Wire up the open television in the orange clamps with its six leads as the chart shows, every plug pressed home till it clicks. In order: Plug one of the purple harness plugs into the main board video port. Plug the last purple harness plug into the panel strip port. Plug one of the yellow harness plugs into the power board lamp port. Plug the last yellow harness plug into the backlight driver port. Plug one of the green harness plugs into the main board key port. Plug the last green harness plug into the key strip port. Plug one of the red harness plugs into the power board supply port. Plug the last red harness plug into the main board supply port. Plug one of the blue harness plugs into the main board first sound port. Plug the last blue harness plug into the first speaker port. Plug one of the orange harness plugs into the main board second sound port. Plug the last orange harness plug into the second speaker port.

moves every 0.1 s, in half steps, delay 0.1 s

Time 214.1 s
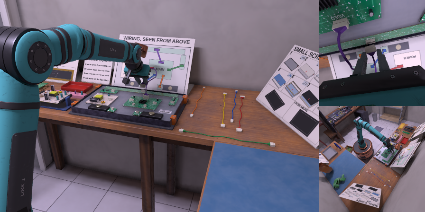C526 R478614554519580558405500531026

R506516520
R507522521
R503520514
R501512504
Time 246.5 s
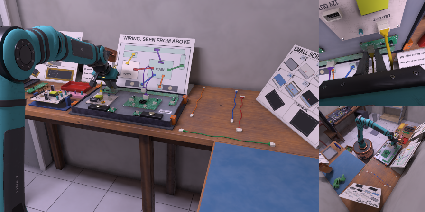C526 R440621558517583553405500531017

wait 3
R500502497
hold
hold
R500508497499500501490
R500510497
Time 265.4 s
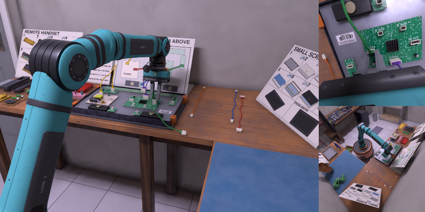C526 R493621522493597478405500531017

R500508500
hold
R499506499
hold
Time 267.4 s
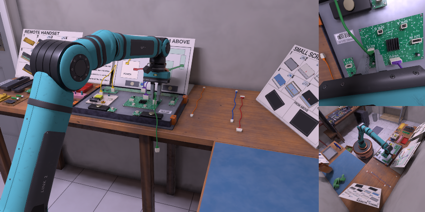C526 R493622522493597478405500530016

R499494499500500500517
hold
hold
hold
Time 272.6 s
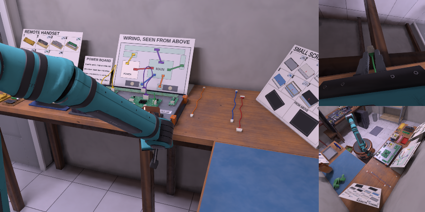C526 R492650469491572568401500487016

R496442487
R493406482497500500500
R492394477496500499500
R493406482496500499500
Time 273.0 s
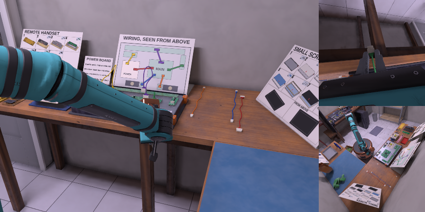C526 R492639467491573568401500487016

R496438487
R497470494
hold
hold
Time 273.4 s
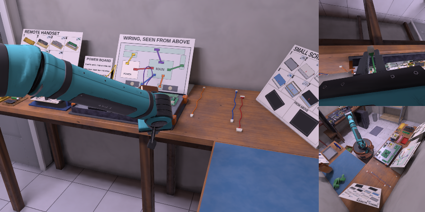C526 R491629465491574567401500487016

R499498499
hold
R500492500499504499500
R501484501497510500500
R501470504496520499500
R501452507494532500500
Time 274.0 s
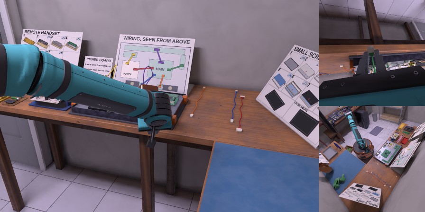C526 R491628465493575566401500489016

R504438516490542499500
R511426528489548500500
R520428548489546500500
R530438572492536500500
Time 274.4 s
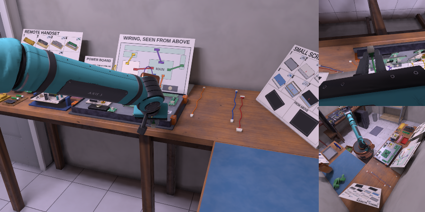C526 R493617469510579561401500517016

R535452595493524501500
R544466615493512501500
R545476624494504503500
R544486626496500501500
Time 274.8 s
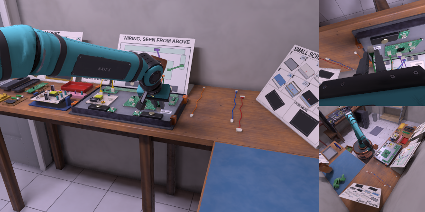C526 R500609487517582554405500530016

R541498620496500501500
R537510610496500501500
R532520598496500501500
R527524583497500500500
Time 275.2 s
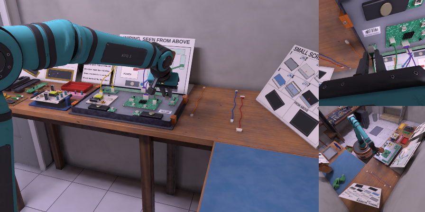C526 R508609508516585551405500530016

R518522566497500500500
R513514547
R507508527
R503502511
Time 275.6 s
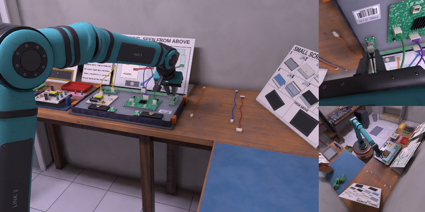C526 R512613520516586549405500530016

hold
hold
hold
R504510510500500500506
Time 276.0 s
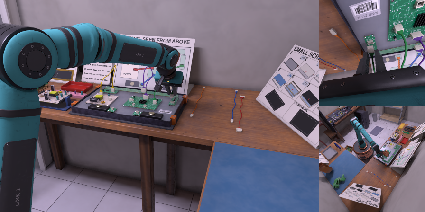C526 R512614521516586549405500530016

R506522520
R506530523
R503526517
R501514507
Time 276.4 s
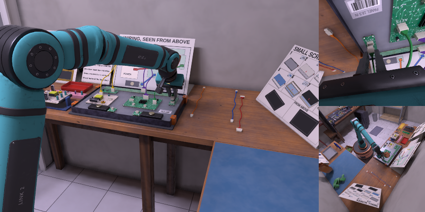C526 R513618524516586549405500530016

R499508501
R499506501
R500504503
R501502504
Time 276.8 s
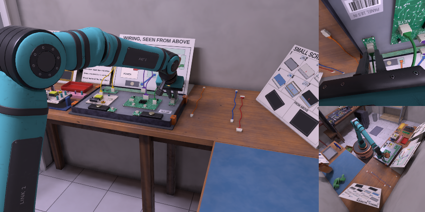C526 R513620525516586549405500530016

R500502503
R499502499500500500506
R497502494
R496504487
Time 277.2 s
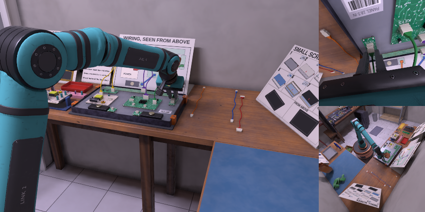C526 R513620525516586549405500530016

R494504483500500500500
R494508486
R496510490
hold
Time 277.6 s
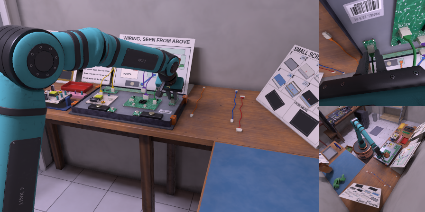C526 R513621524516585550405500530017

hold
hold
R499508499499500501490
R499512499
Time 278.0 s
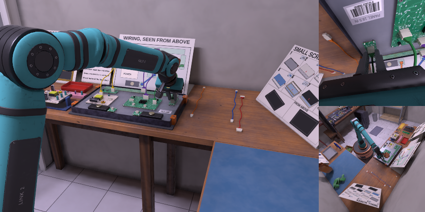C526 R513621523516585550405500530016

hold
R499512499497500500500
hold
hold
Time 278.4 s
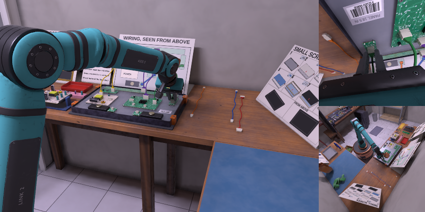C526 R513621523516585550405500530016

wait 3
R499504499
R499496499
R499494499
hold
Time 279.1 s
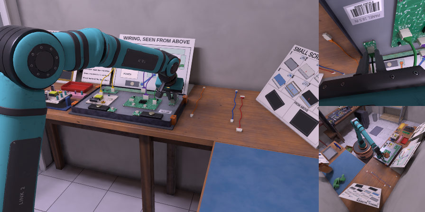C526 R513621523516586549405500530016

hold
R499494499501500499515
R499494499501500499510
hold
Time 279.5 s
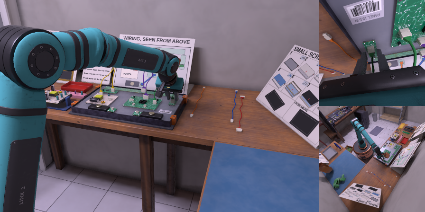C526 R513621524516586549405500530031

hold
R497496494
R496490490
R493482476
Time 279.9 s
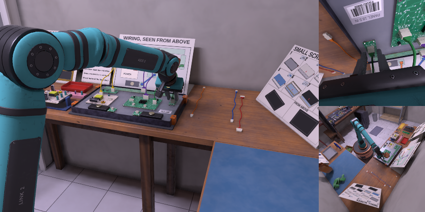C526 R513621523516585549405500530026

R486472460
R480462438
R472456415503500500500
R472454398
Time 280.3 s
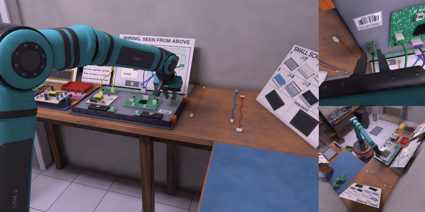C526 R510616515516585550405500530026

R476454391503500500500
R499460405501500499500
R531464432501500499500
R569470470
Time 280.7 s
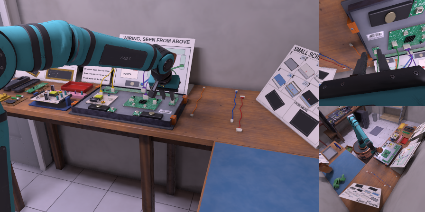C526 R509608496517584552405500530026

R605474503
R627476523
R639476531
R641476531
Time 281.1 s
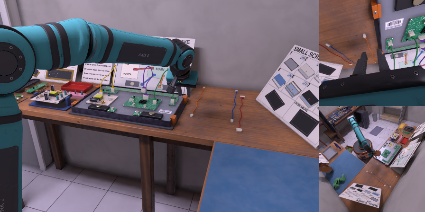C526 R530603498516584552405500530026

R641476531499500499500
R641476534
R640476535
R637480538
